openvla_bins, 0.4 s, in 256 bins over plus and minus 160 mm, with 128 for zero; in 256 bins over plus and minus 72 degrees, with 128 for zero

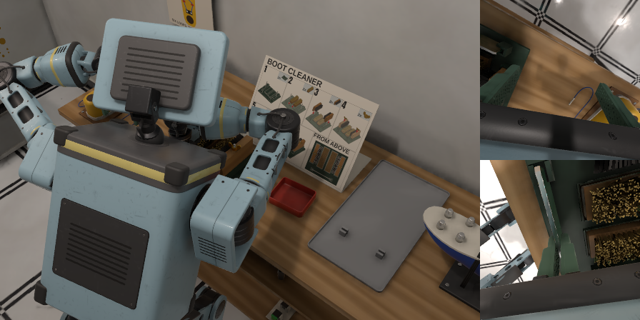R -176 12 1566, 2 69 73, 65 -56 51, 5. L -379 -140 1546, 3 69 72, -90 -29 31, 110. Base. Camera 1955, -3 -69 -72

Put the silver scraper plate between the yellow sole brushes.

127 128 128 128 128 128 88 128 128 128 128 128 128 255 128 128 128
